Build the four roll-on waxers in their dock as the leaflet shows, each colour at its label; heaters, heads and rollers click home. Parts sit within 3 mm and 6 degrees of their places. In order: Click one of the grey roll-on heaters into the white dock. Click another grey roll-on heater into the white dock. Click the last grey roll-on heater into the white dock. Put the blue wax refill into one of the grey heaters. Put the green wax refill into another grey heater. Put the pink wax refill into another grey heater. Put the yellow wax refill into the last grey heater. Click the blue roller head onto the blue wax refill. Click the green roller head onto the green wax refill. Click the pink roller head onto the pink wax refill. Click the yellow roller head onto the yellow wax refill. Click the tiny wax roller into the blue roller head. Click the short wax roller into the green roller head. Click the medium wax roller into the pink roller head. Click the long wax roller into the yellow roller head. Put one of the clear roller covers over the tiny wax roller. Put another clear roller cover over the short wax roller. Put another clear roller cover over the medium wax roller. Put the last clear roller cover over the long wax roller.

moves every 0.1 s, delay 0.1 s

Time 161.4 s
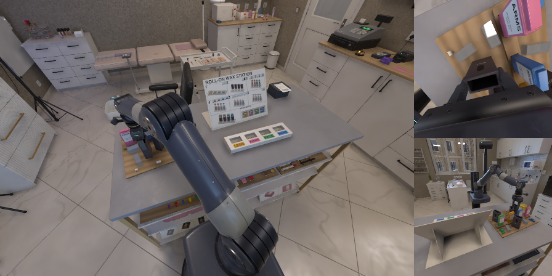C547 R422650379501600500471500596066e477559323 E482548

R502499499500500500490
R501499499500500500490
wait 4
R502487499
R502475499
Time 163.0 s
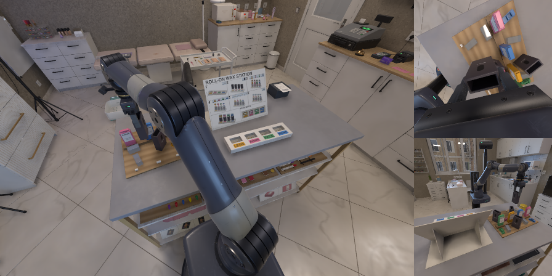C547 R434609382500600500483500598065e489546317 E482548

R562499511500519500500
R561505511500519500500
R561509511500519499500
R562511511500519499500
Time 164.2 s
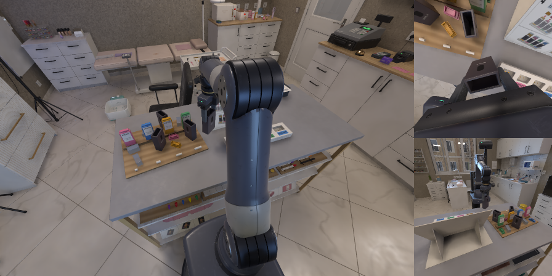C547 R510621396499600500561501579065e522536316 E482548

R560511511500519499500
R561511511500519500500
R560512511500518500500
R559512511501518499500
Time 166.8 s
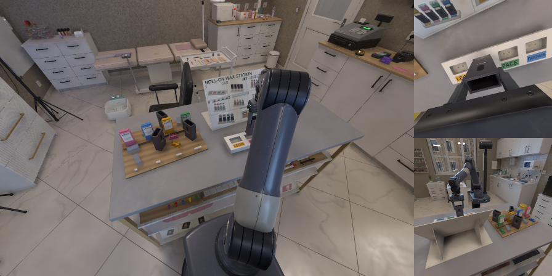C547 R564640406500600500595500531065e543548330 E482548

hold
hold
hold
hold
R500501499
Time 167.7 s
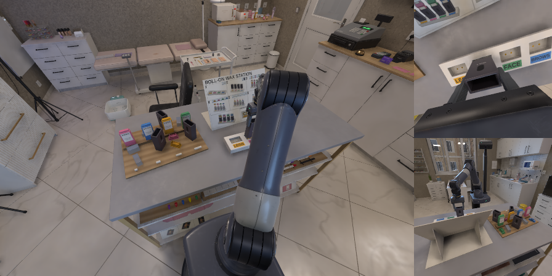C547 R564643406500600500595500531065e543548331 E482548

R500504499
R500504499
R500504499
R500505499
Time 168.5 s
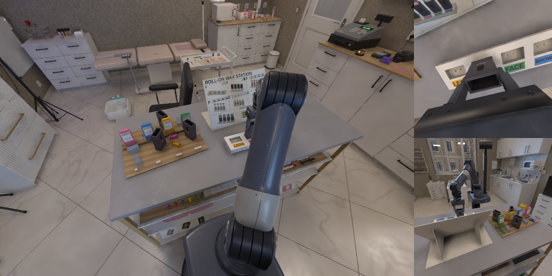C547 R564648405500600500595500531065e543550333 E482548

R500504499
R500505499
R500507499
R500509499
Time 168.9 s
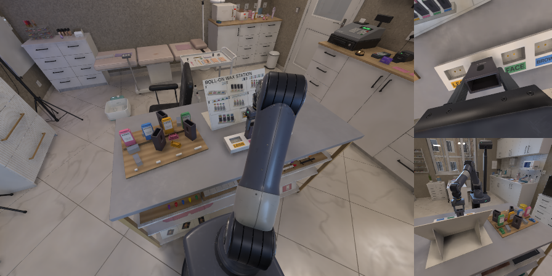C547 R564648406500600500595500531065e544550333 E482548

R500511499
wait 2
R500508498
R500505498
R500503498
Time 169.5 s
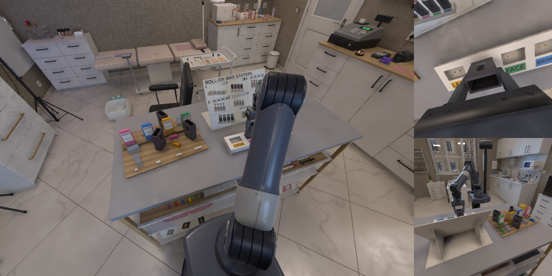C547 R564649406500600500595500531065e544551333 E482548

R500500498
R500499498
hold
hold
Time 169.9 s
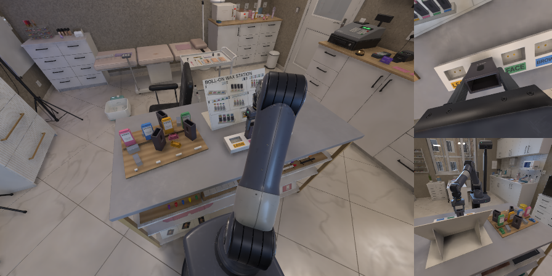C547 R564648406500600500595500531065e543550333 E482548

R500499498500500500513
hold
hold
hold
hold
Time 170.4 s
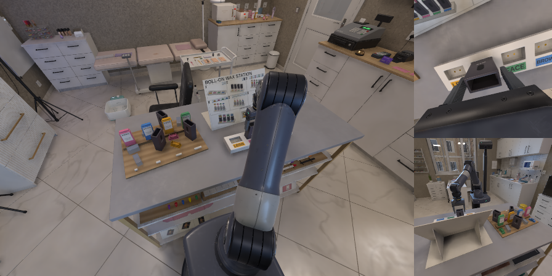C547 R564648405500600500595500531078e543550333 E482548

hold
R500488499
R499475499
R494462501501499500500
R486456503501498501500
R470461507503497501500
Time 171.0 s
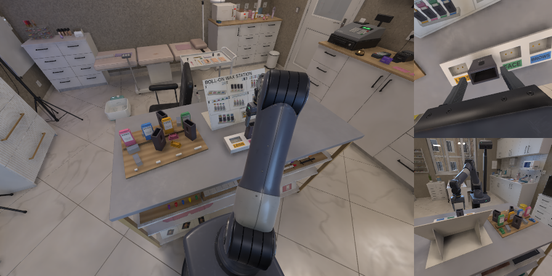C547 R561634406499600501595500533078e541546329 E482548

R453471511505495502500
R441484514506493503500
R438495515507493503500
R438503514507493503500
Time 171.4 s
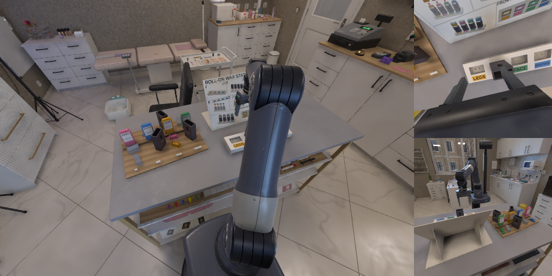C547 R541626412496600508592500540078e532543326 E482548

R438505514506493503500
R437506514506493504500
R436506513507493504500
R437506512506493504500
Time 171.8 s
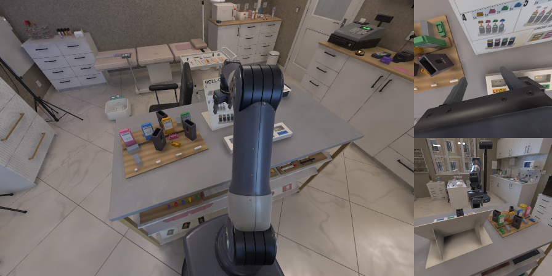C547 R514628418491598517587500549078e522544328 E482548

R437505511506494504500
R438504511506494505500
R437504511506493505500
R437504510506493505500
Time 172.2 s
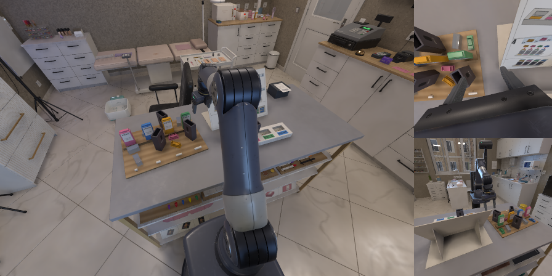C547 R486631424483596524582500557078e512548332 E482548

R436504509506493504500
R438503508506494504500
R438503508505494505500
R442504507505494505500
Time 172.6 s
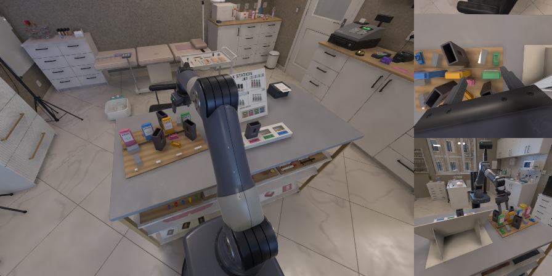C547 R459633428475592529576500565078e501555335 E482548

R449505506504494505500
R459505504503496504500
R468506503503497503500
R481509502
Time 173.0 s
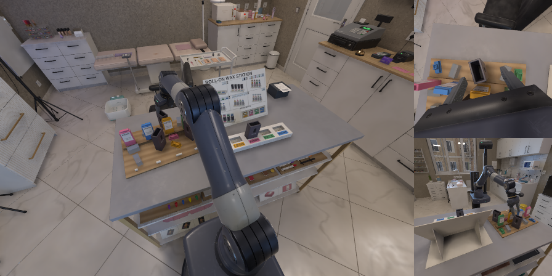C547 R436636431467589532571500571078e493563338 E482548

R493510500501499501500
R500507500
hold
hold
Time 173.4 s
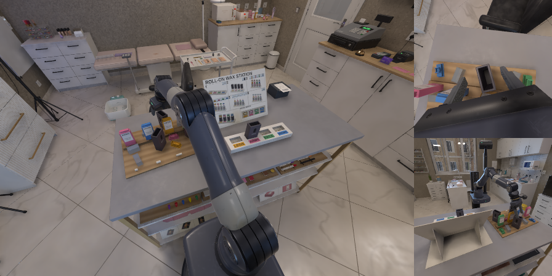C547 R434639431467588533570500571078e492565339 E482548

hold
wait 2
R502498499
hold
hold
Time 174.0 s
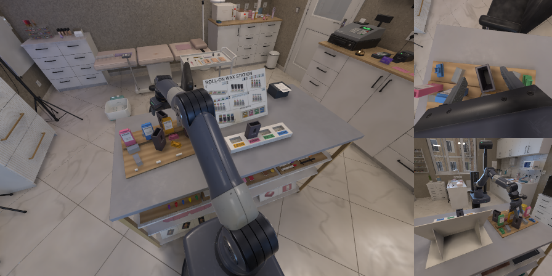C547 R434639431466588533570500571078e492565339 E482548

hold
R501500499500500500471
R501501499
R502502500500499500500
hold
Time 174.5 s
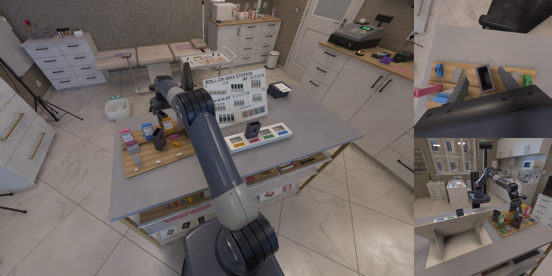C547 R434640431466588532570500572061e492565339 E482548

R502502500
R501503499
R501505499
R501505499
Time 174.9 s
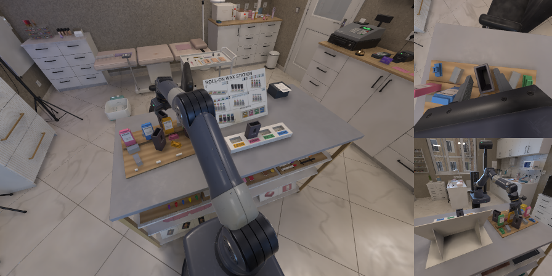C547 R435641432466588532569500572049e492566340 E482548

R501505499
R501504499
R500504500
R500505500
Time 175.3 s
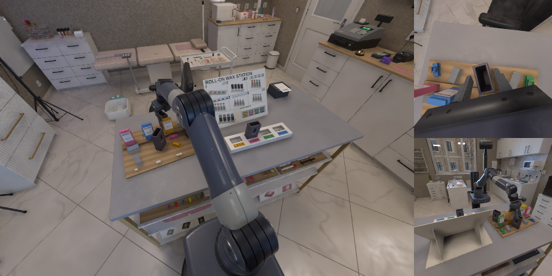C547 R435644432466588532569500572049e492567340 E482548

R501505499
R501505499
R501505499
R501505499
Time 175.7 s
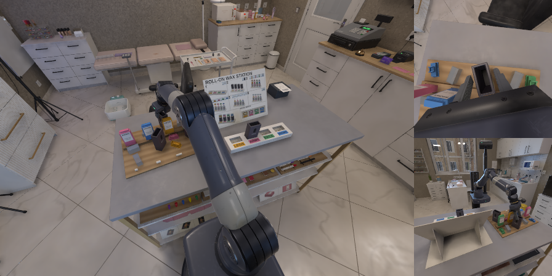C547 R434647432466588532569500572049e491568341 E482548

R501504499
R501504500
R501503500
hold
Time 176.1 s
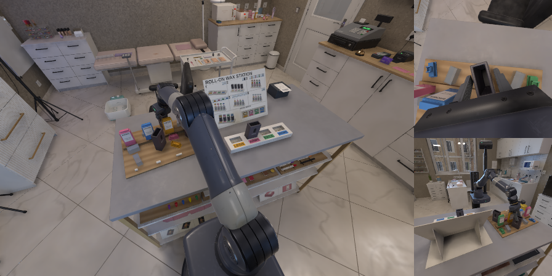C547 R434649432466588532569500572049e491568341 E482548

hold
R502499499501500500460
R501499499501500500460
R501498499500500500460
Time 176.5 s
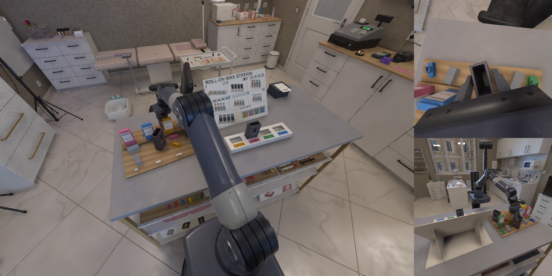C547 R435649432466588533569500572037e491568341 E482548

R501498499500500500463
hold
hold
hold
R501487500
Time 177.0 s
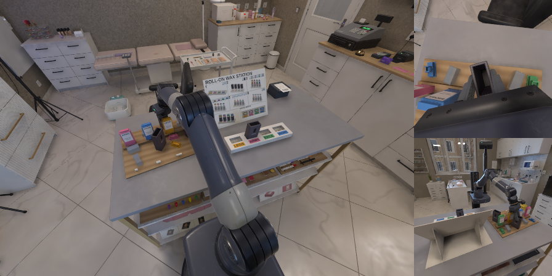C547 R435649431467588533569500572035e491568341 E482548

R501474499
R501460499
R502451498
R505441499500501501500
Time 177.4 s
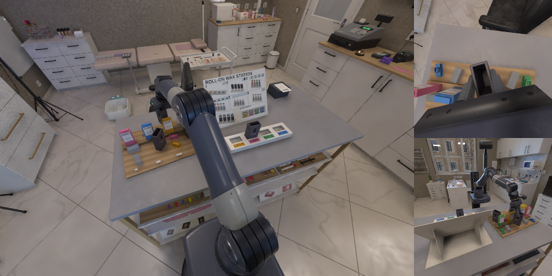C547 R435630431466588533569500572035e493563338 E482548

R512439499500504501500
R525443499500508500500
R537451498500512500500
R551465497500517500500
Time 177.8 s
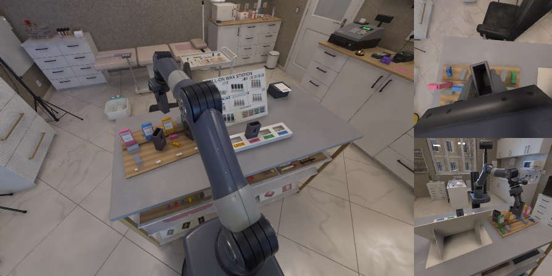C547 R444610431470588536577500564035e498554333 E482548

R561480496500520500500
R565494495500521500500
R566501495500522500500
R566505496500521500500
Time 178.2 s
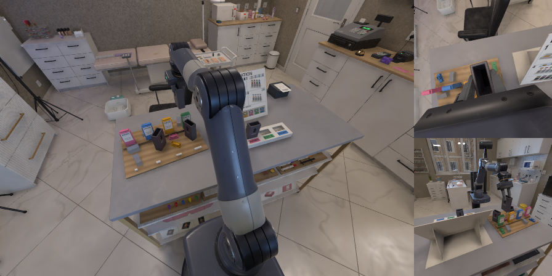C547 R474606429484588545594500533035e509543324 E482548

R566506497500521500500
R567506498499521500500
R567506499499521499500
R567506500500521499500
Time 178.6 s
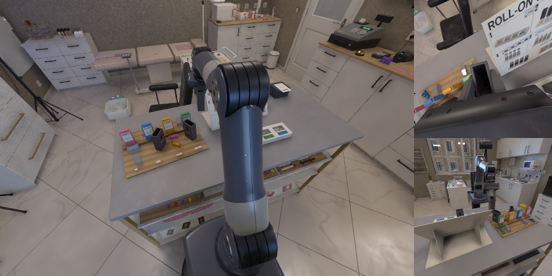C547 R499609429497588547600500507035e517539320 E482548

R566506500500521500500
R566505499500521500500
R566505499500521500500
R566505500500521500500
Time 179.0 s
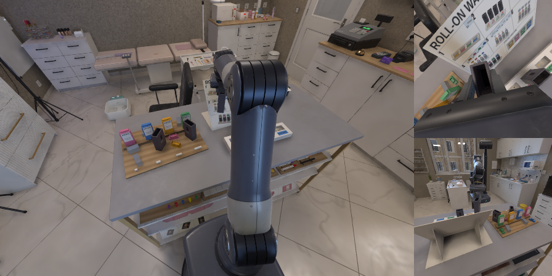C547 R532612429513588545596501471035e525538320 E482548

R565506500500521499500
R565506499500521499500
R565506497500521500500
R565505496500522500500
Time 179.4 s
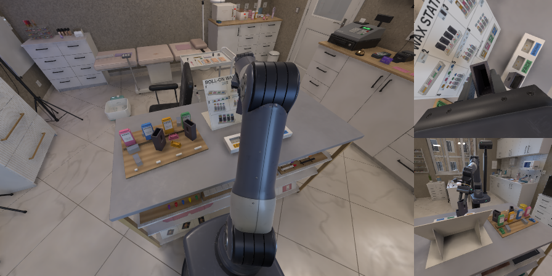C547 R556614428525589539584500446035e533541323 E482548

R565506495500522499500
R564506494500522499500
R564507493501522500500
R563511492501522500500
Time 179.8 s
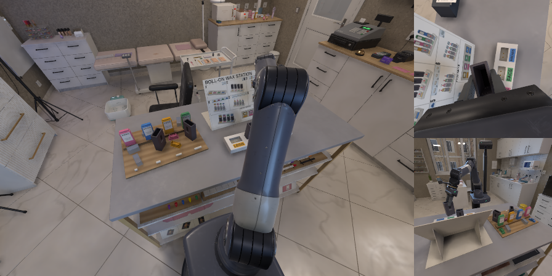C547 R585618426536588529562500421035e542546329 E482548

R560517491500522500500
R551524492500519499500
R540529492500515499500
R524529495500510500500
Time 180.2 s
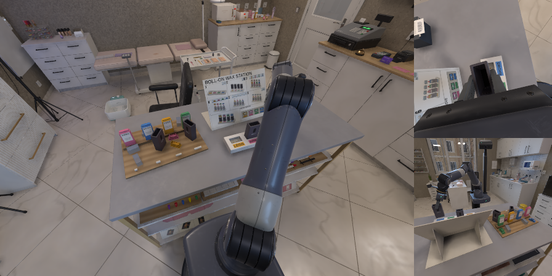C547 R607628422543588517537500407035e551555335 E482548

R513528497500505500500
R505523498
R501515498
R499507498
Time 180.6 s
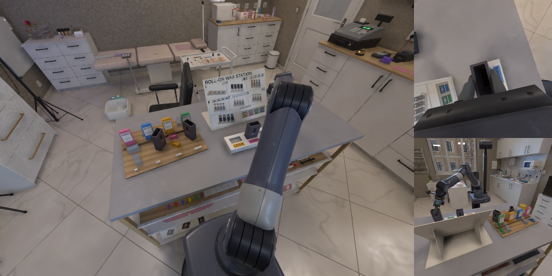C547 R611638422544588515533500406035e554559338 E482548

hold
hold
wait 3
R498498499
R498498499500501500500
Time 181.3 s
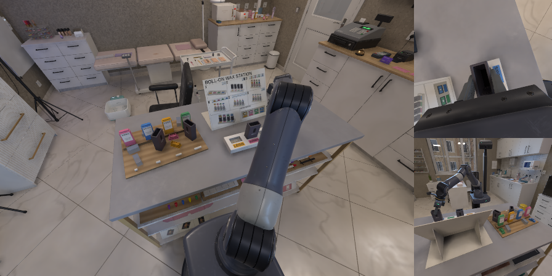C547 R610639422544588515533500406035e554560338 E482548

hold
hold
R499499499
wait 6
R500500499
R501502498501500499500
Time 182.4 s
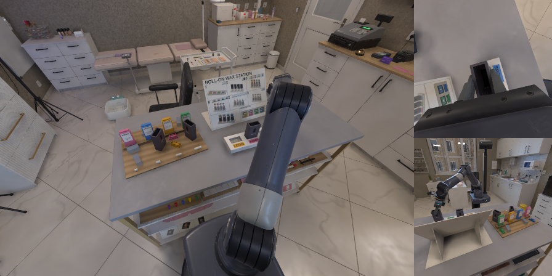C547 R610639422544589515532500405035e554560338 E482548

R501504497
R500504497
R500504498
R500504499
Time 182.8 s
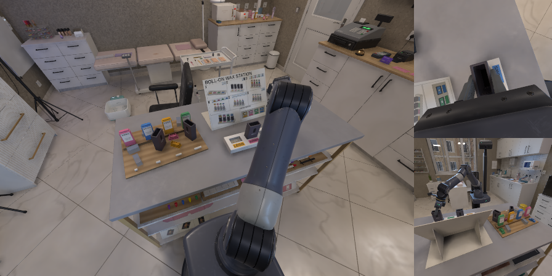C547 R610641421545588515532500405035e554560338 E482548

R500504499
R499504499
R499505499
R500505499
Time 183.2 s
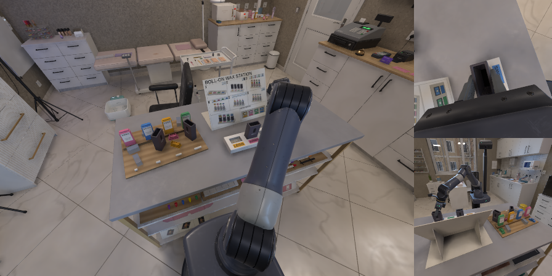C547 R610644421545588515532500405035e554561339 E482548

R500504499
R500504499
R500504499
R499504499
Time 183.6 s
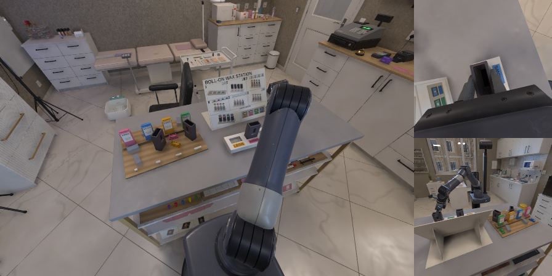C547 R610646421545588515532500405035e554562340 E482548

R499504499
R500505499
R500507499
R500509499
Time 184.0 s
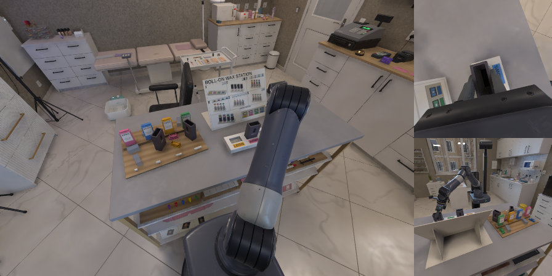C547 R610647421545588515532500405035e554562340 E482548

R500512499
R500513499500500500500
hold
hold
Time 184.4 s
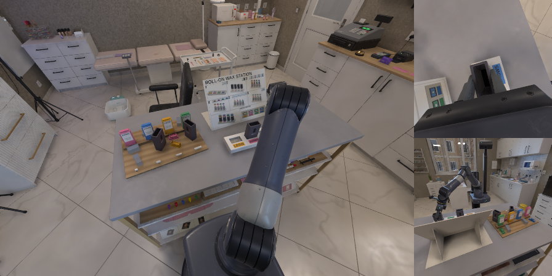C547 R610648422545588516532500405035e554562341 E482548

R500510499
R500507499
R500505499
R500502498
R500500498
R500499498
hold
